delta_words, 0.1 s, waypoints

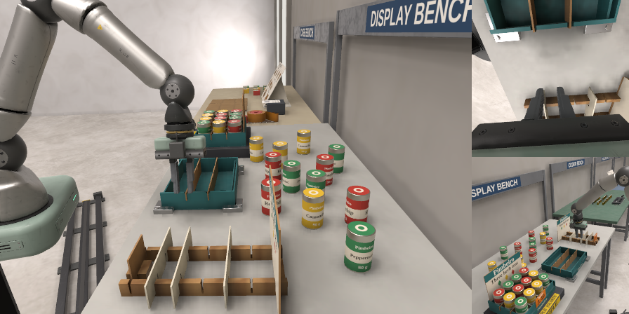R -141 334 669, -1 98 -22, 100 0 -4, 22. Base. Camera 449, -2 36 93, 100 5 0

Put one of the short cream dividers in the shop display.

R left 14 down 4 near 76 tipaway 2 B500500500
